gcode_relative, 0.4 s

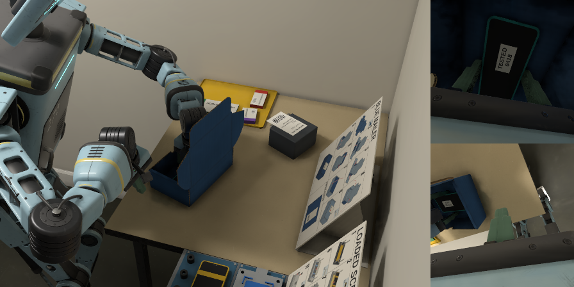R 345 -146 140, 14 22 -97, -49 -83 -26, 0. L 457 62 18, -6 2 -100, 86 -50 -6, 70. Base. Camera 628 -1142 1131, -6 77 -64, 100 8 0

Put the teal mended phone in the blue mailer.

T2 G91 G1 X-0.1 Y0.4 Z8.1 A0.2 B0.2 C0.0 S81.3
